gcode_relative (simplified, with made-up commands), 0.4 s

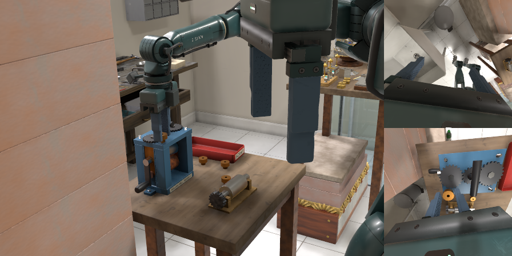R 542 -274 165, 0 0 -100, -51 -86 -1, 33. L 455 382 414, 0 0 -100, 0 -100 0, 110. Base. Camera 577 769 561, -10 -93 -35, -99 12 -4

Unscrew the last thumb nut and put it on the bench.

T1 G91 G1 X0.0 Y0.5 Z0.2 A0.2 B0.1 C-45.0 S32.8
